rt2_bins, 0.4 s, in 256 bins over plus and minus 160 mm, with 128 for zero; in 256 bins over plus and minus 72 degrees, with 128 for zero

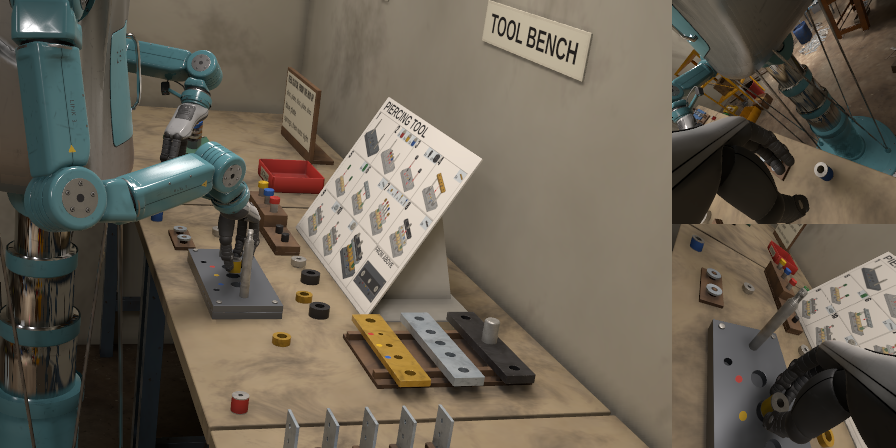R 346 -56 874, 0 0 -100, 54 84 0, 16, tips 15 30 124, 24 61 126, 6 60 125. L 208 312 926, 0 0 -100, 25 97 0, 36, tips 15 -21 124, 24 -72 125, 7 -72 125. Base. Camera 325 -1789 1520, 10 95 -31, 99 -7 12

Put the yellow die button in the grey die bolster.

0 128 128 128 128 128 128 252 128 128 128 128 128 128 128 128 128 120 113 108 128 128 102 159 128 128 128 128 128 128 128 128 128 128 128 128
